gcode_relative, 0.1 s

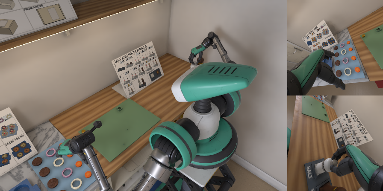R 432 -613 186, 0 0 -100, 64 77 0, 18, tips 15 29 124, 23 62 125, 7 64 125, -10 40 65, -21 40 59. L 342 480 239, 0 0 -100, -96 -26 0, 96, tips 15 12 123, 21 -106 124, 4 -106 125, -13 -107 122, -28 -104 102. Base. Camera -231 654 1037, 52 -55 -65, -73 -69 0

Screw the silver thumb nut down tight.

T1 G91 G1 X0.1 Y0.3 Z-0.6 A0.0 B0.0 C-0.5 S3.4
T1 M100 (thumb) -0.8 -2.2 0.9
T1 M100 (index) 0.9 1.4 0.7
T1 M100 (middle) 0.1 1.1 0.9
T1 M100 (little) 0.8 0.1 -1.2
